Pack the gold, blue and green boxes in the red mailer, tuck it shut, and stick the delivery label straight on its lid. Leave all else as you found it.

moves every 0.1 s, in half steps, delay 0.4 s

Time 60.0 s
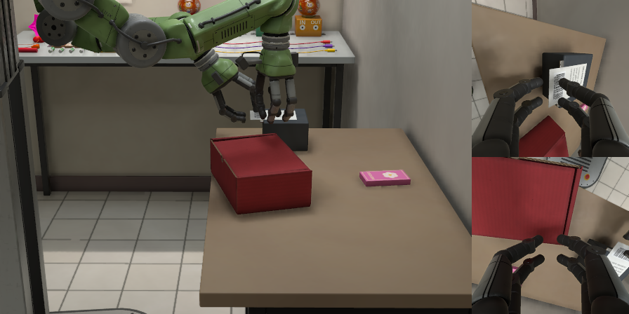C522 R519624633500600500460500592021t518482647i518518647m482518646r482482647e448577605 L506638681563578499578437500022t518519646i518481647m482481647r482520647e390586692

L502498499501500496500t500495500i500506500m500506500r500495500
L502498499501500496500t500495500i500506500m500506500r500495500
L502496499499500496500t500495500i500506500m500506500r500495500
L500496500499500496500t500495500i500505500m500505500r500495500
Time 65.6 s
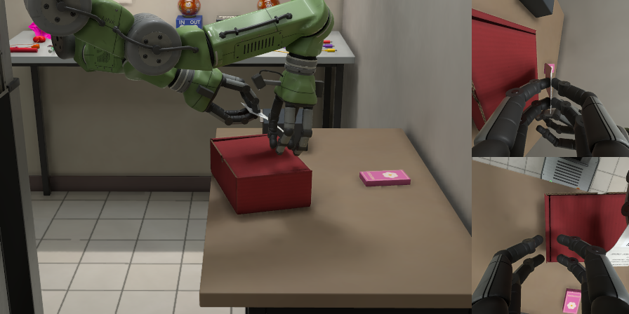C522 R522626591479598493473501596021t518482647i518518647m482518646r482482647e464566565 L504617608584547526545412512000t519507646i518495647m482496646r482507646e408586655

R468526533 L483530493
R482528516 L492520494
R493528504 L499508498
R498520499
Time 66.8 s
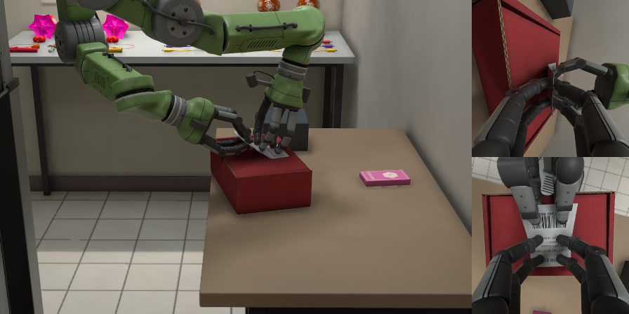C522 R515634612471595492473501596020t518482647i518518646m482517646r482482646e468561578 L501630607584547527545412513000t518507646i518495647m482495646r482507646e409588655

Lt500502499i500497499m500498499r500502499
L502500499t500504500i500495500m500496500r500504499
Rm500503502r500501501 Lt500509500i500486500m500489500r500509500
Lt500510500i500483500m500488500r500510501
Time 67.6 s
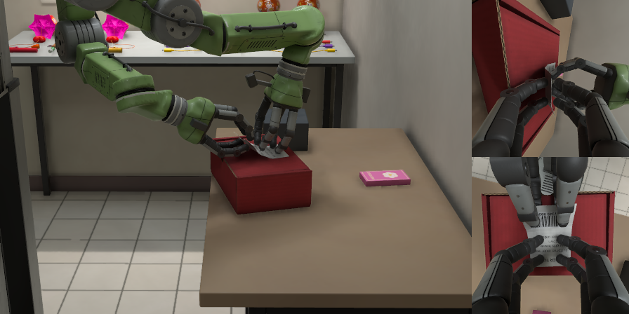C522 R515634612472596492474500596019t518482646i518518646m482517646r482481646e468562577 L501630607584547527545412513018t518517647i518483646m482485646r482517646e409588655

L496502499i500498501
L491500498i500499501
L484500496i500500501
Rm500504502 L477498494i500501500
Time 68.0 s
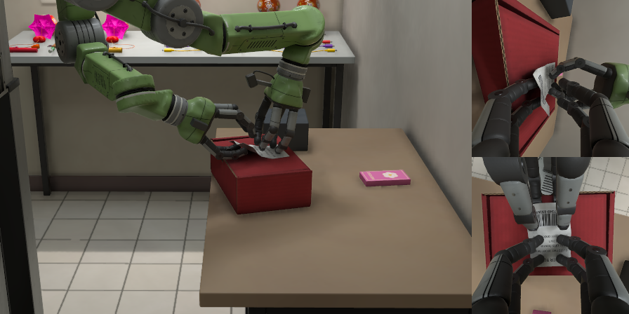C522 R515634612472596492474500596019t518482646i518518646m482517646r482482646e468562577 L501630607584547527545412513029t518520647i518475646m482480646r482520647e409588655

L469498493i500502499
Rr500500502 L462496491i500502498
Rm500505503 L466496490i500501499
L469496493i500502500
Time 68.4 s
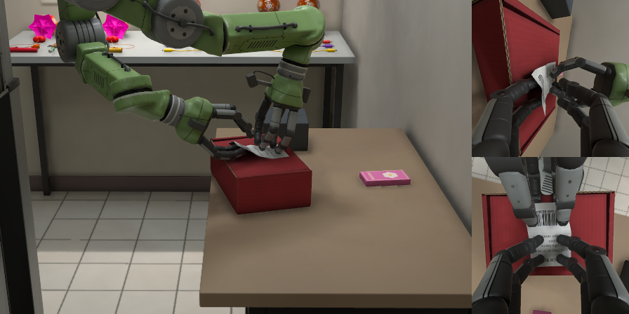C522 R515634612472596492474500596019t518482646i518518646m482517646r482483646e468562577 L499630607584546527545411512028t518520647i518476648m482480646r482520647e409588656

R492516494501500498500 L473496502499500504500
R490518495504500486500r500499501 L481496512498500507500
R490520495508498477500r500498501 L486496517498500507500i500501500
R489520493508498470500m500506502 L487496519500500506500
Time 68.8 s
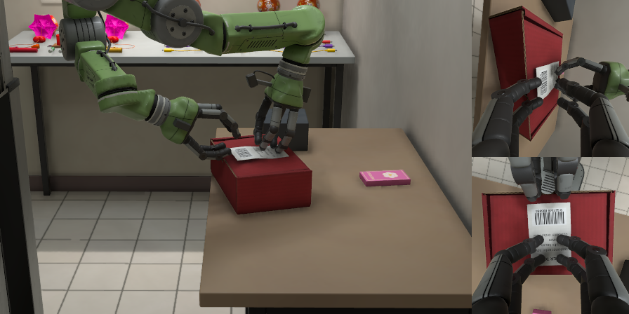C522 R515634612472596492474501596019t518482646i518518646m482517647r482483647e468562578 L491629605584547527545412513025t518520647i518479646m482480646r482520647e410587658

R489520493508500470500 L487496527498500507500
R492518494507500475500 L488494537497498509500
R493506496504500484500r500497501 L488494543496498514500
R493492496t500499500m500506501 L488492543496500514500
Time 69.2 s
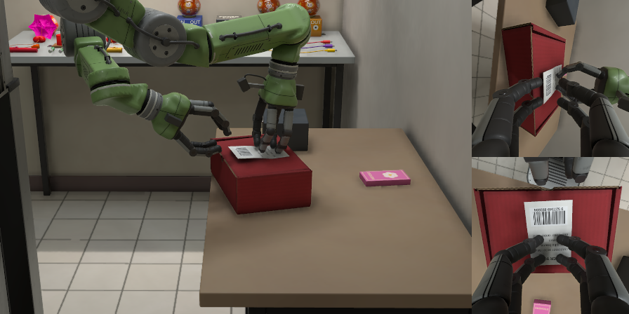C522 R514635611490599497473500596019t518482646i518518646m482517647r482483647e456573572 L487628608582551526549414513024t518520647i518480647m482480646r482520647e409586663

R483486493 L494492543498500513500
R472490490m500500499r500500499 L500492542498500513500
R472506490m500496499r500501499 L502490541497500511500
R483522493 L501488539497500511500
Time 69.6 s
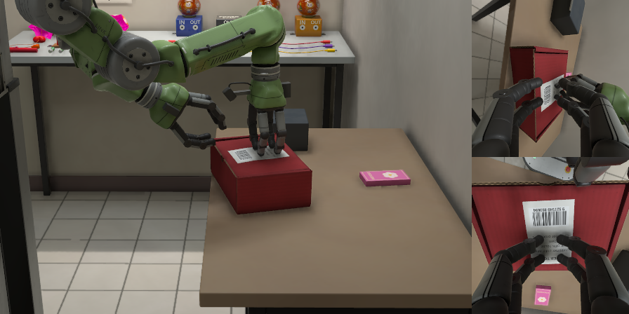C522 R513635611503600500474500596019t518482646i518518646m482521648r482481648e448579568 L484627617577559525557419516024t518520647i518480647m482480646r482520647e403582670

R493522496m500497499 L507488538497500511500
R497514497500500500500m500498500 L513488536497500509500
R497502497 L517488535497500509500
R494488495 L519490534498500509500
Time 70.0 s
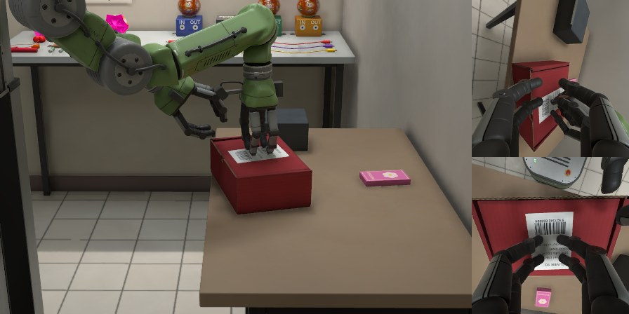C522 R509636610503600501473500596020t518482646i518518646m482520647r482482647e444581566 L485626626570567523565426518024t518520647i518480647m482480646r482520647e394579672

R481484493m500499500 L515492529498500509500
R463490488 L509492522498500507500
R463508488 L505492517499500504500
R479524492 L505492515499498504500
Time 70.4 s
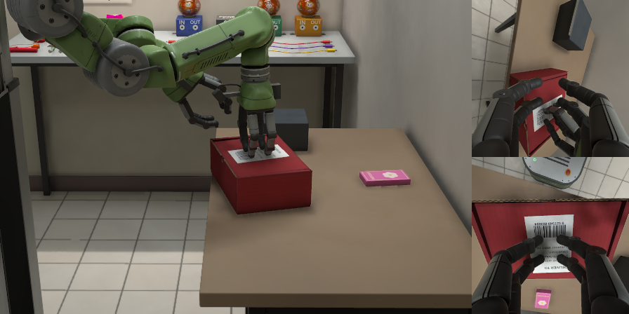C522 R508635610503600501473500596020t518482646i518518646m482518647r482482647e443581566 L488623634565573521570432519024t518520647i518480647m482480646r482520647e385577665

R495522497 L505496511
Rm500501500 L504498505501500502500
R499512498
Ri500501501
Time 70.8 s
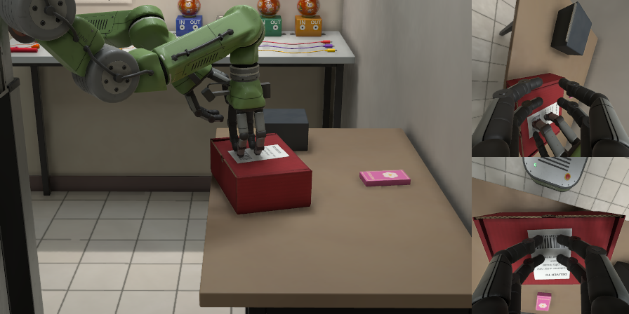C522 R502636608503600501473500596020t518482646i518518646m482517646r482482646e438583563 L490622639561576520573435521024t518520647i518480647m482480646r482520647e382577659

Rm500501501
Rt500503499i500496499m500496499r500505499
Rt500507498i500491497m500491497r500510497
Rt500509497i500487495m500487495r500514495
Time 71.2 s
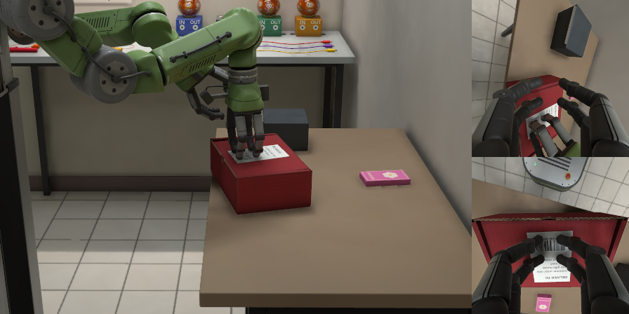C522 R502636608503600501473500596020t518482646i518517646m482517646r482482646e438583563 L491622640561577521574436520024t518520647i518480647m482480646r482520647e382577658

Rt500506498i500491497m500491497r500509497
Rt500495502i500508503m500508503r500492503 L501502498
Rt500492504
Rt500490504 L500500500
Rt500491504i500507503m500508503r500492503
